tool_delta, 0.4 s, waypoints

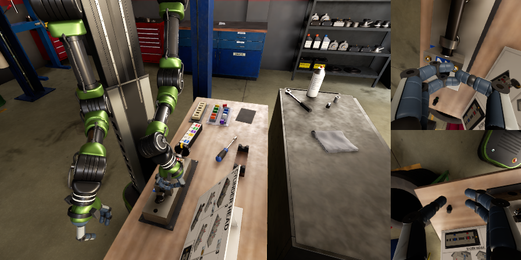R -337 657 321, 0 100 0, 38 -1 93, 35, tips 0 -27 146, 12 25 147, -12 25 147. L -124 680 491, -18 98 2, 98 18 -10, 0, tips 0 7 128, 12 -11 132, -12 1 126. Base. Camera 1599, -2 62 79, 100 2 0

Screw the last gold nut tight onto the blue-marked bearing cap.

R500500500500500500501t500500500i500500500m500500500 L504494501499520612501t500482487i500521485m500506495 B500500500
